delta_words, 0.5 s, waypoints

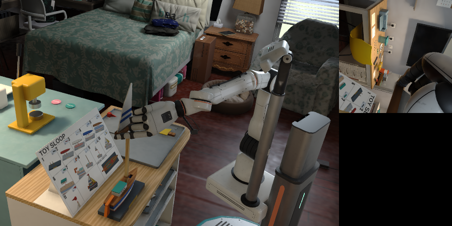R -92 708 1141, -84 43 33, -40 -8 -91, 83, tips 22 -4 177, 21 136 180, 9 64 89, -15 61 79, -31 59 72. Base. Camera 1070, 4 48 88, 100 -9 0

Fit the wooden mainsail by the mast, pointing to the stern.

R left 8 down 19 near 15 tipaway 4 ccw 4 tipleft 2 close 15t500522503i500490502m500500500r500500500l501500500 B500500500
